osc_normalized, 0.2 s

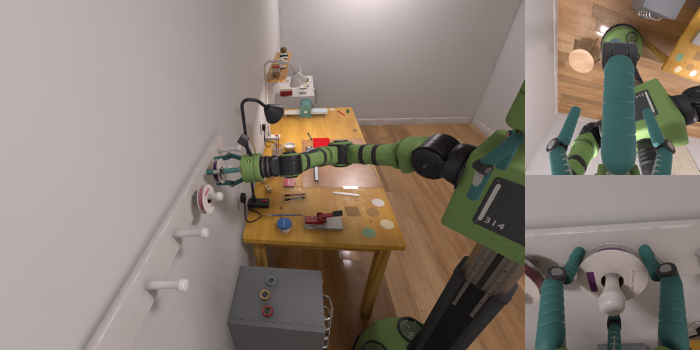R 507 -631 1300, 70 -70 -12, -58 -66 48, 74. L 348 -31 1489, 0 0 -100, 0 -100 0, 102. Camera 760 -10 1731, -46 -68 -57, -79 61 -8

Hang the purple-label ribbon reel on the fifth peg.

[0.004, -0.004, -0.006, 0.000, 0.000, 0.000, -0.43, 0.000, 0.000, 0.000, 0.000, 0.000, 0.000, -1.00]
